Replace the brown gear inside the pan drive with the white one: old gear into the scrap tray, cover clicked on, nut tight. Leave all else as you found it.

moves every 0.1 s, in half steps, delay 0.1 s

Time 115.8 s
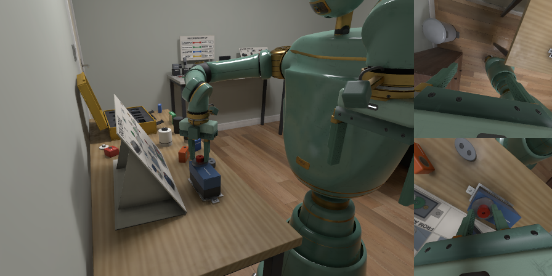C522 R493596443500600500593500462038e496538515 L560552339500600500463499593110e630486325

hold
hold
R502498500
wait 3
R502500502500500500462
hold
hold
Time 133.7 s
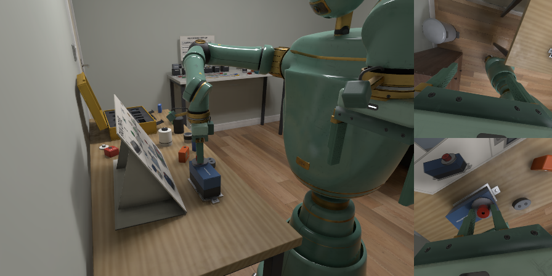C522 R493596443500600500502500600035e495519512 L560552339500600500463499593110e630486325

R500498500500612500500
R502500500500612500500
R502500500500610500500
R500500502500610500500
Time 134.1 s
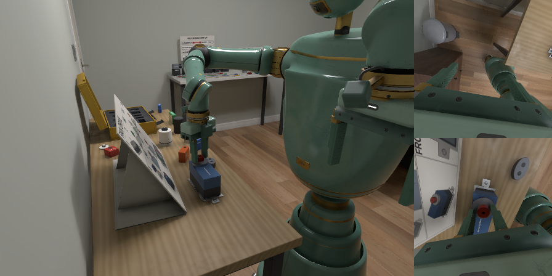C522 R494596443500600500576500565035e495523513 L560552339500600500463499593110e630486325

R500498502500612500500
R500498500500612500500
R500500500500610500500e501530506
R500500500500610500500
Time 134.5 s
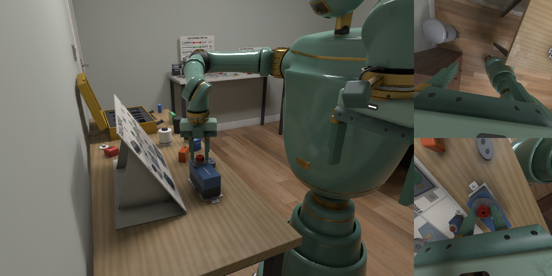C522 R493595443500600500599500487035e495528514 L559552339500600500463499593110e630486325

R502500500500612500500
R502500500500612500500
R500500500500610500500
R500500500502612500500
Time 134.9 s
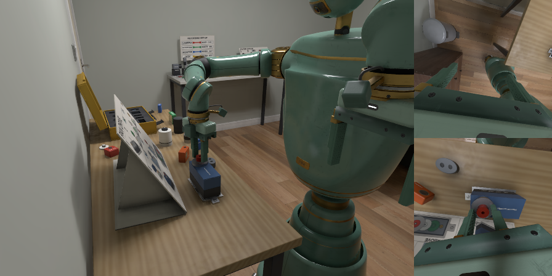C522 R494596443500600500557500418035e495534515 L560552339500600500463499593110e630486325

R500498500502612500500
R500498500500610500500
R502500502500610500500
R502500502500610500500
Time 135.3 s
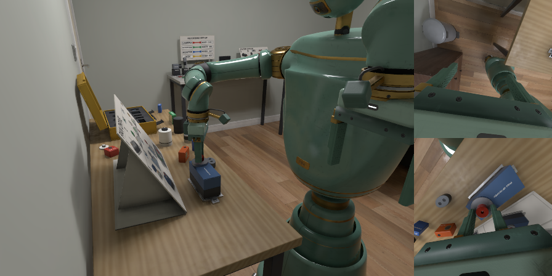C522 R493595443500600500477500403035e496539515 L560552339500600500463499593110e630486325

R500500500500612500500
R500500500500612500500
R500500500500610498500
R502500500500610498500
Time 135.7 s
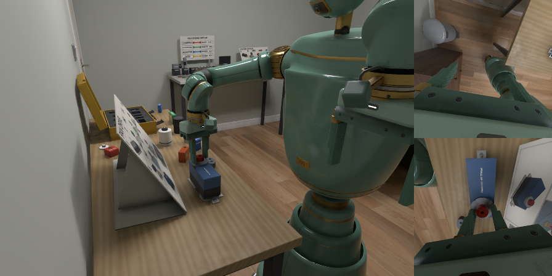C522 R493596443500600500413500452035e497545515 L560552339500600500463499593110e630486325

R502500500500610500500
R500498500500604500500
R500498500500564500500
R500500500500522500500
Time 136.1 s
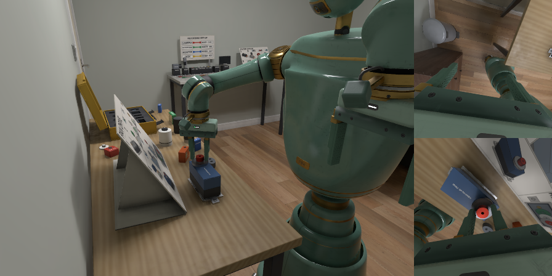C522 R494595443500600500405500531035e499552514 L560552339500600500463499593110e630486325

hold
hold
R502500502500498500465
hold
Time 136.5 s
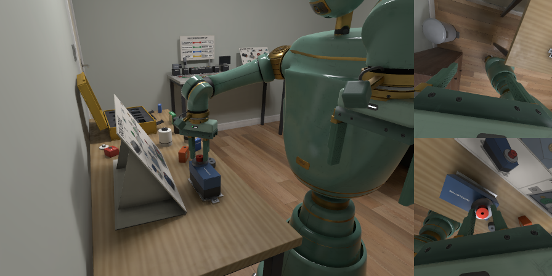C522 R493596443500600500408500540035e499553514 L560552339500600500463499593110e630486325

R500498500
hold
R498498500500492502500
R498498500500454502500
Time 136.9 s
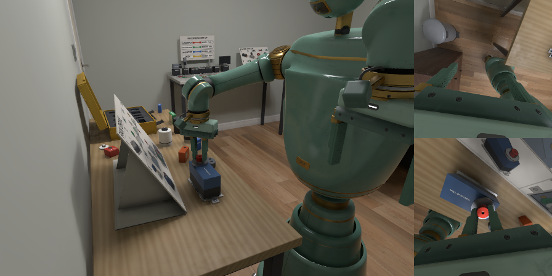C522 R494596443500600500408500539023e499553514 L560552339500600500463499593110e630486325

R498498500500412500500
R498498500500392502500
R498498500500390502500
R498498500500388502500
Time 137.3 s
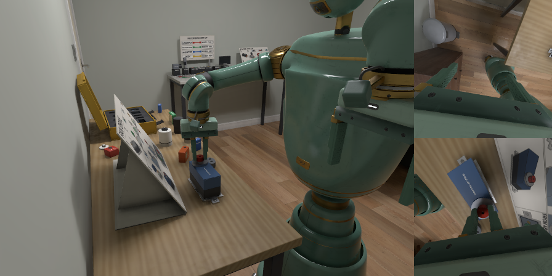C522 R494596443501600500403501476023e498548515 L560552339500600500463499593110e630486325

R498498500500388502500
R498498500500386502500
R498498500498386502500
R498498500498388502500
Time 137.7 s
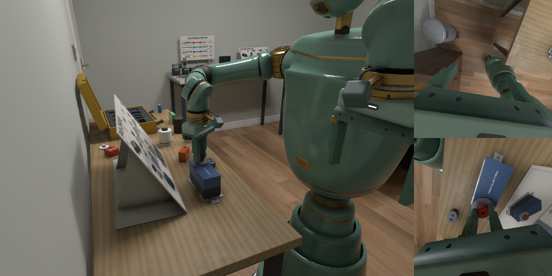C522 R494596443501600501452501412023e496541515 L560552339500600500463499593110e630486325

R498498500498386502500
R498498500498388502500
R498498500498388502500
R498498500498388502500
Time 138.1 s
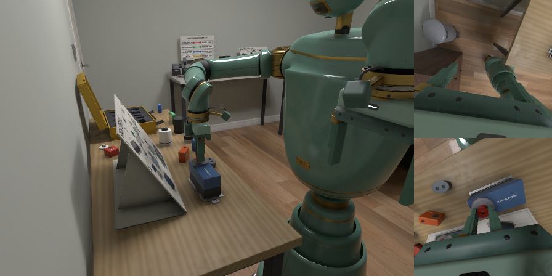C522 R494595443500600501533500406023e496535515 L560552339500600500463499593110e630486325

R500500500498388502500
R500500500498388502500
R500500500500388500500
R500500500500388500500
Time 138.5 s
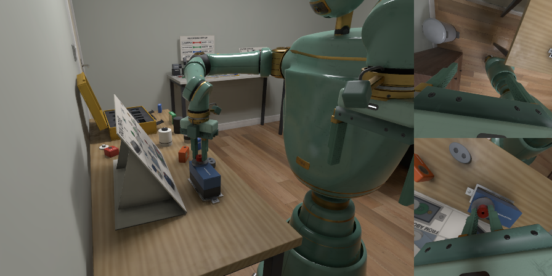C522 R494595443500600500592500462023e495530515 L560552339500600500463500593110e630486325

R500500500498390500500
R500500500500388500500
R500500500500388502500
R500500500498390500500
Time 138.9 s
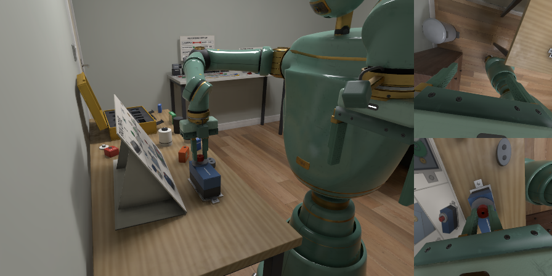C522 R494595443500600500590500543023e495525513 L560552339500600500463499593110e630486325

R500500500500388500500
R500500500500390502500
R500500500498390500500
R500500500498390500500
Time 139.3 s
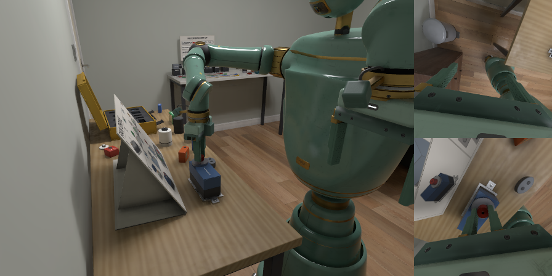C522 R494595443500600500529500596023e495520512 L560552339500600500463499593110e630486325

R500500500498388500500
R502500500498388500500
R502500500498396502500
R502500500500436500500
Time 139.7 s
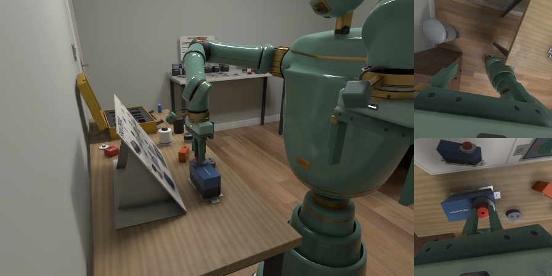C522 R493595443500600500449500586023e495516511 L560552339500600500463499593110e630486325

R502500500500476500500
hold
hold
R500500500500502500512
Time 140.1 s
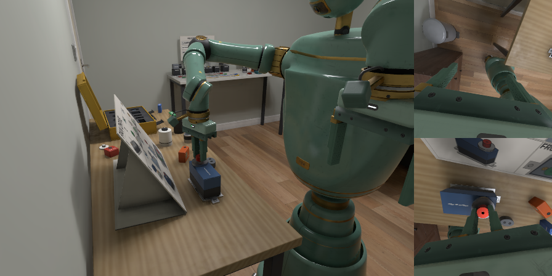C522 R493595443500600500433500574023e496515511 L559552339500600500463499593110e630486325

hold
hold
hold
R500500500500524500500
R500500500500568500500
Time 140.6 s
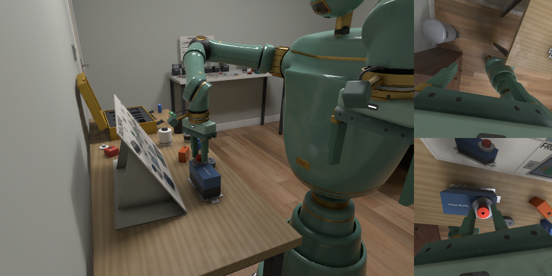C522 R493595443500600500434500575035e495515511 L560552339500600500463499593110e630486325

R500498500500600500500
R502498500500610500500
R502500502500612500500
R500500502500610500500
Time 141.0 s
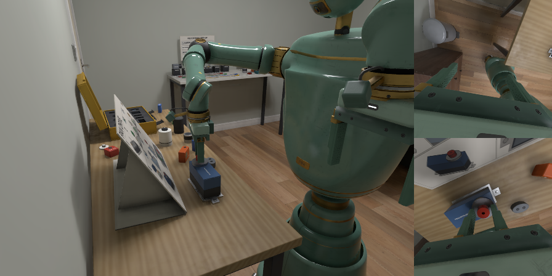C522 R493595443500600500492500600035e495518511 L560552339500600500463499593110e630486325

R500500500500612500500
R500498500500612500500
R500498500500610500500
R502498500500610500500
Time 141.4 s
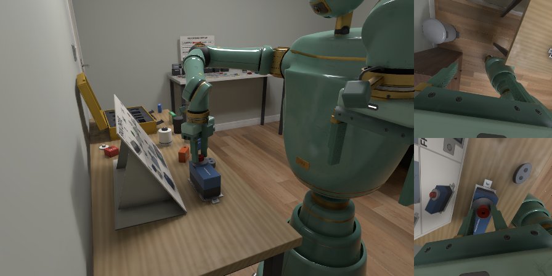C522 R493595443500600500569500573035e495522513 L559552339500600500463499593110e630486325

R502500500500610500500
R500500500500612500500
R500500500500612500500e500530504
R500500500500612500500
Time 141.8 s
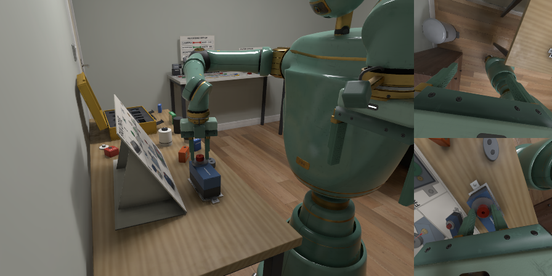C522 R493595443500600500600500498035e495527514 L560552339500600500463499593110e630486325

R500500500500610500500
R500498500500610500500
R502498502500612500500
R502500502500612500500
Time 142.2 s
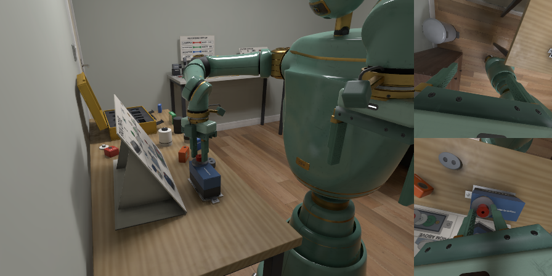C522 R493595443500600500565500424035e495533515 L560552339500600500463499593110e630486325

R500500500500610500500
R500500500500610500500
R500500500500610498500
R500500500500612498500
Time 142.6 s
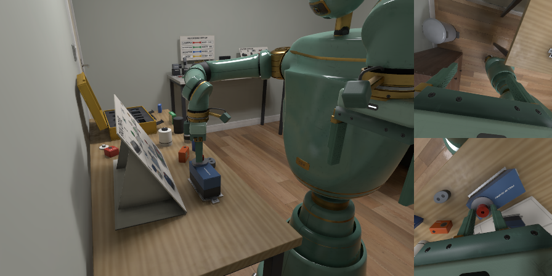C522 R493595443500600500488500401035e496538515 L559552339500600500463499593110e630486325

R500500500502612500500
R502498500502610500500
R502498500500610500500
R500500500500612500500
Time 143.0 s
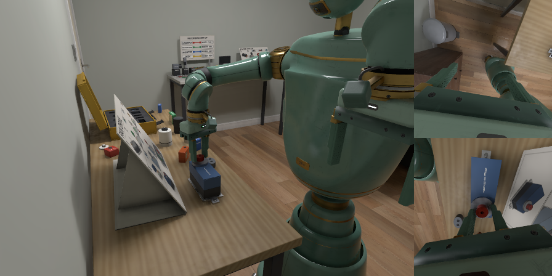C522 R493595443500600500418500442035e497544515 L559552339500600500463499593110e630486325

R500500500500610498500
R500500500500612498500
R500500500500586500500
R502500502500542500500
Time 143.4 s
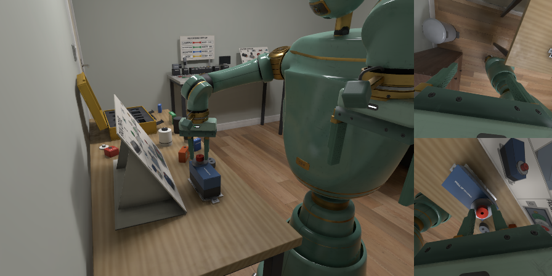C522 R493595443500600500403500522035e498550514 L559552339500600500463499593110e630486325

hold
hold
hold
R500498500500500500465
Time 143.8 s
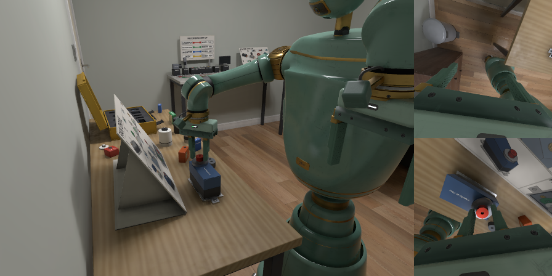C522 R494595443500600500408500540035e499552514 L560552339500600500463499593110e630486325

hold
hold
hold
R498500500500474502500
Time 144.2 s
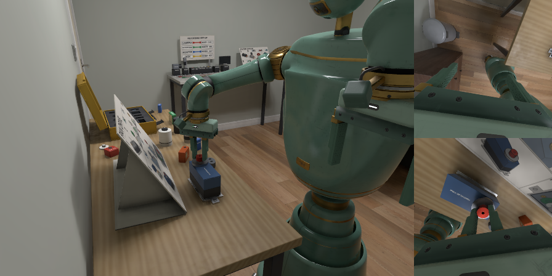C522 R494595443501600500408501540025e499552514 L560552339500600500463499593110e630486325

R498500500500430502500
R498498500500398502500
R498498502500388502500
R498498502500390502500
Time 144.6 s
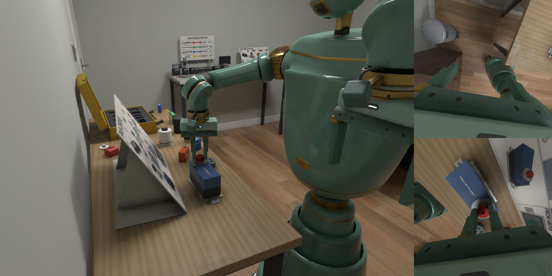C522 R494595443501600500401501486025e498548514 L560552339500600500463499593110e630486325

R498498500500390502500
R498498500498388502500
R498498500498386502500
R498498500500388502500
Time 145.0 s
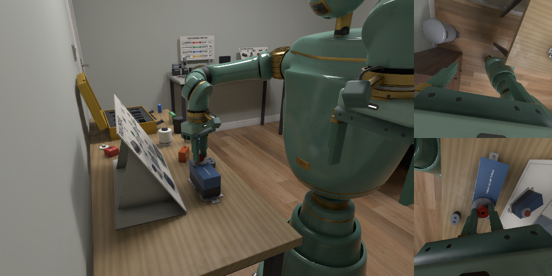C522 R494595443501600500444501417025e496542515 L560552339500600500463500593110e630486325

R498498500498388502500
R498498500498388502500
R498498500498388502500
R498498500498388502500
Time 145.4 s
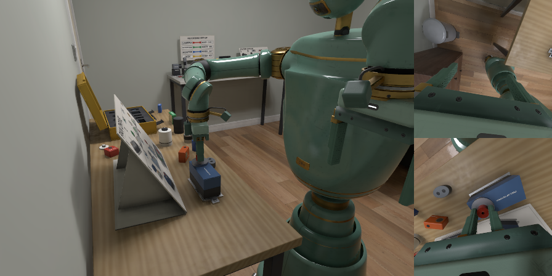C522 R494595443501600501523501403025e495535515 L560552339500600500463500593110e630486325

R498498500498388502500
R498498500498388502500
R498498498498388502500
R498498498498388500500
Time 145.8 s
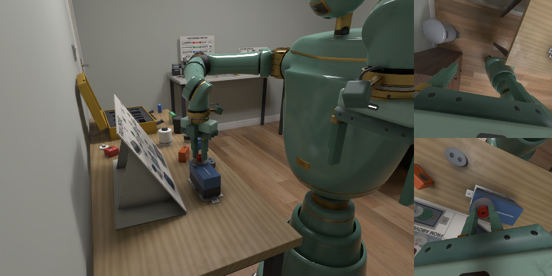C522 R494595443500600501588500452025e495530514 L560552339500600500463499593110e630486325

R498498498498386500500
R500498498498388500500
R500498498498388500500
R500498498498386500500
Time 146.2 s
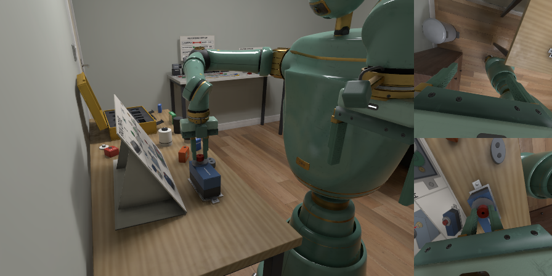C522 R494595443500600501595500533025e495525513 L560552339500600500463500593110e630486325

R500498498498388500500
R500498498498388500500
R500498500498388500500
R500498500500388500500
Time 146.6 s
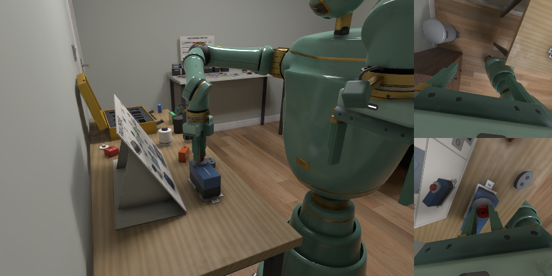C522 R493595443500600500539500592025e495521513 L560552339500600500463500593110e630486325

R502498500500390500500
R502498500500388500500
R500498500500390500500
R500498500500414500500
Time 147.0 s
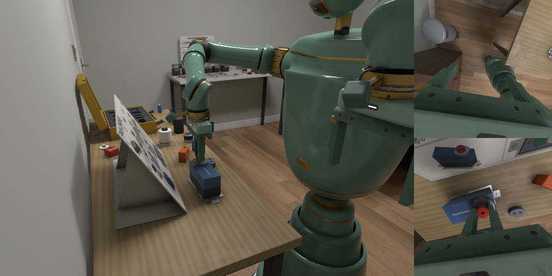C522 R493595443500600500457500590025e495517511 L560552339500600500463499593110e630486325

R500498500500458500500
hold
hold
R502494502
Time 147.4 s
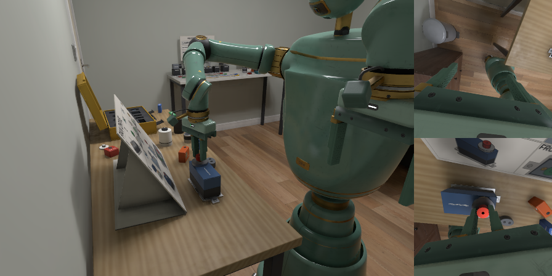C522 R493595443500600500433500575025e495515511 L560552339500600500463499593110e630486325

R502486502500502500500
R506476501500512500500
R512474501500524500500
R524480504500530500500
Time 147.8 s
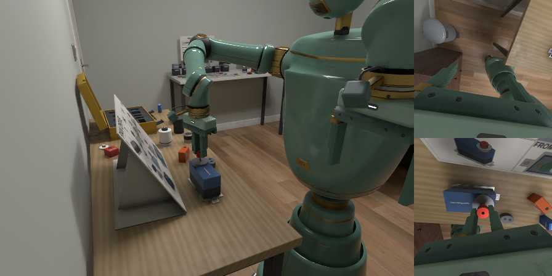C522 R494591443500600500438500579025e496514511 L559552339500600500463499593110e630486325

R538488505500534500500
R550494507500534500500
R558498507500534500500
R559502509500534500500
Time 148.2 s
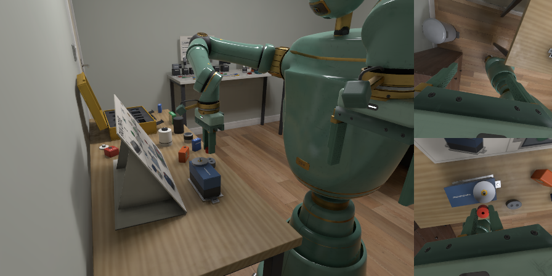C522 R503589444500600500460500591025e496513513 L560552339500600500463499593110e630486325

R555506509500536500500
R544516506500536498500
R532528503500534498500
R520540502500534500500
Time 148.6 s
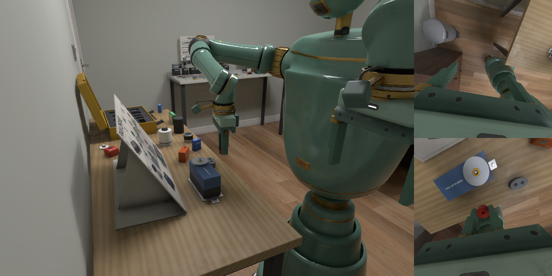C522 R513592445500600500486500599025e496515512 L560552339500600500463499593110e630486325

R510546501500534500500
R504550500498534500500
R500554500498536500500
R500554500500534500500
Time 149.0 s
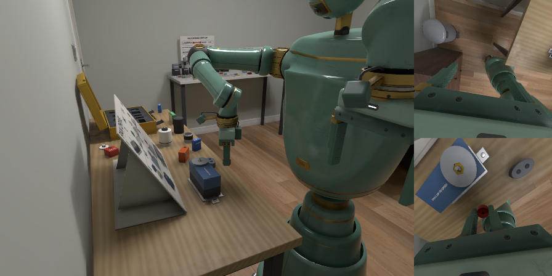C522 R515602445500600500512500599025e495523511 L560552339500600500463499593110e630486325

R500552500500532500500
R500544500500528502500
R500534500500520502500
R502528500500510500500
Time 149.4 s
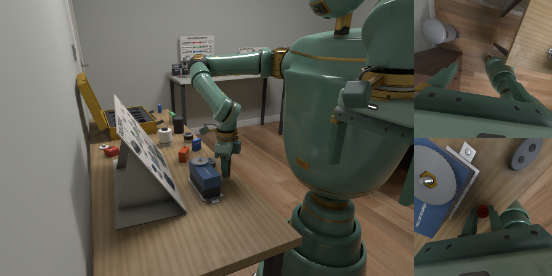C522 R515613445500600500534500594025e494531510 L559552339500600500463499593110e630486325

R502524500
R500514500
hold
hold
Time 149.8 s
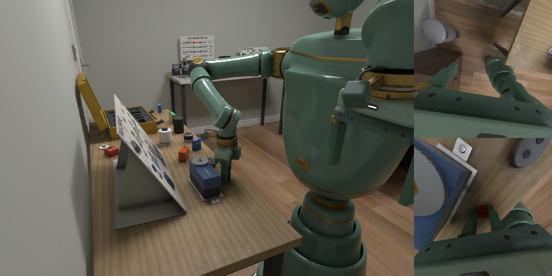C522 R515617445500600500536500593025e495535509 L559552339500600500463499593110e630486325

R502498502500500500540
R502498502500500500540
R500500500500500500533
R500500500
R502496500500502500500
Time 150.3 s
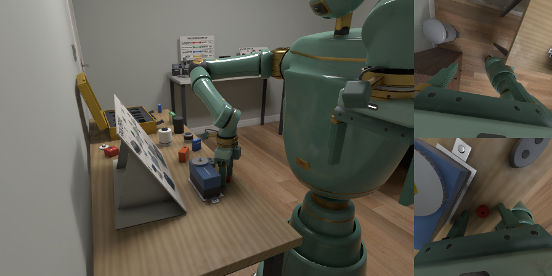C522 R515617445500600500536500593066e495535509 L560552339500600500463499593110e630486325

R500480500500508500500
R500462502500514500500
R500438502500524500500
R500420500500532502500
